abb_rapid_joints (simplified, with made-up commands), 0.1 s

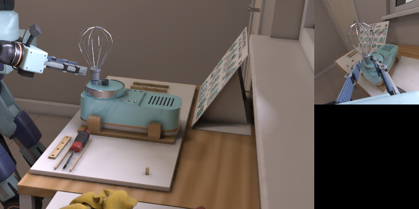R joints 66 39 -8 134 63 79 3, 314 -128 928, 67 67 -32, 70 -71 1, 44. Torso joints 328. Base. Camera 685 -1514 1366, -8 93 -35, 99 11 6
MoveAbsJ [65.6,39.3,-8.1,134.3,62.8,78.7,3.3], v10, fine, tool0;
g_MoveTo 44.4;
Set_torso [328.4];
Set_base [0.0,0.0,0.0];

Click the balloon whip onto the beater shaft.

MoveAbsJ [67.2,36.7,-10.0,132.8,59.0,82.0,6.1], v300, fine, tool0;
